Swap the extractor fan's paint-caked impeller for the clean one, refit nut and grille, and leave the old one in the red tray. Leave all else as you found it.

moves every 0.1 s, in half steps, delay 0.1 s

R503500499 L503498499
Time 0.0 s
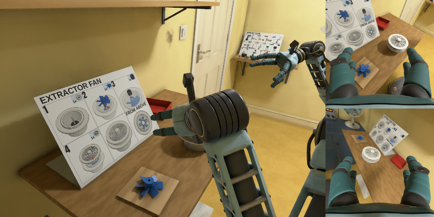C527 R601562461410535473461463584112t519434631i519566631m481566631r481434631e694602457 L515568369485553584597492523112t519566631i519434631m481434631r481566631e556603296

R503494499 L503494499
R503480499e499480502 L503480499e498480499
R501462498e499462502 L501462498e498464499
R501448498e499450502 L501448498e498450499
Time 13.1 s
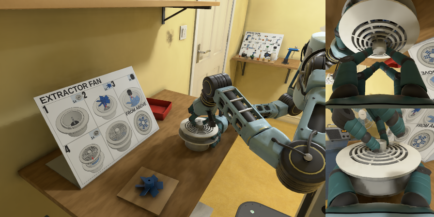C527 R542620436421512441440500580112t519432630i519570629m481570630r481430629e659611492 L537604437489583555402499482023t518518634i519479632m481495630r481505630e579579343

R501512503e490498520 L500498504
R501512503e488498523 L500494504
R501514503i500501500e491498518 L500490504
L501486503
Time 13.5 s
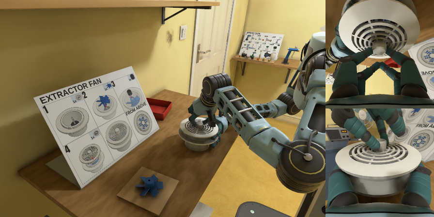C527 R542621436420511441440499580112t520431630i519570629m481570630r481430629e657610494 L537604437490583555402500482023t518518634i519479632m481495630r481505630e578579344

R501512503499500497500 L501484503
L501480503
L502476501
R502510501 L503478499t500489497i501512495
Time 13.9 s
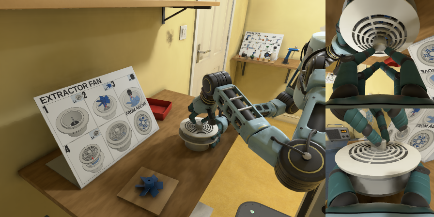C527 R541621437420511441440499580112t520431629i519569630m481570630r481430629e657610495 L537601438490583555402500482011t518515633i519487629m481495630r481505630e577579344

R502508501 L501474498t500491499i500508496
R502506501 L500470500t500493499
L501474503
hold
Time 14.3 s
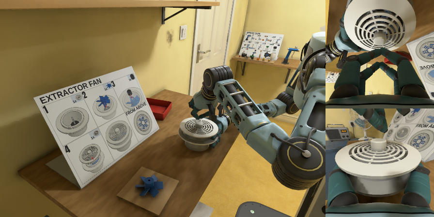C527 R541621437420511441440499580112t520431629i519570630m481570630r481430629e657610495 L538596438490583555402500482000t518506632i519496625m481495630r481505630e575577344

hold
hold
R502500501500500500500
hold
hold
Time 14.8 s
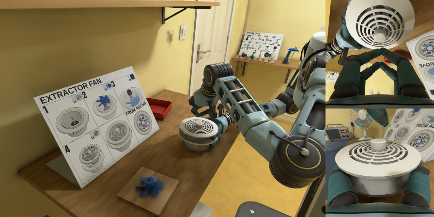C527 R541621437420511441440499580112t520431629i519570630m481570630r481430629e657610495 L538595438490583555402500482000t518506632i519496625m481495630r481505630e575577344

Ri500500499
hold
Lt500503499i500492506m500525483r500475483
Lt500518499i500480506m500488501r500512501
L503500499t500523499i500474504m500473501r500527501
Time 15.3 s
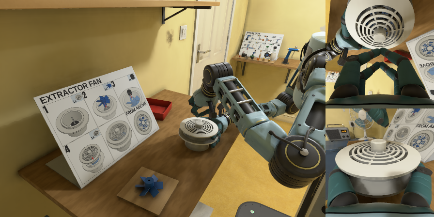C527 R541620437420511441440499580112t519431629i519569629m481570630r481430629e657610495 L537595438490583555402500482000t518508632i519493628m481495630r481505630e575577344

L504502497t500519499m500473501r500527501
Li500489500m500481501r500519501
L503504499
L503504499r500502500
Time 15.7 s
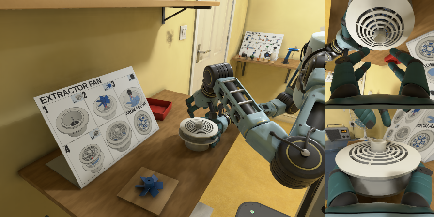C527 R541620437420511441440499580112t519431629i519570629m481570630r481430629e657610495 L538596437490583555402500482043t518529631i519471631m481470631r481530631e576577344

L504506500
L505506498m500501500
L505508498m500501500
L503508499
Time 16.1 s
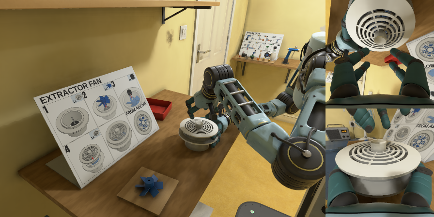C527 R541620437420511441440499580112t519431629i519570629m481570630r481430629e657610495 L538597437490583555402500482043t518530631i519470631m481469631r481531631e576577344

L502510501r500499500
L502512501
L502514501
L502514501
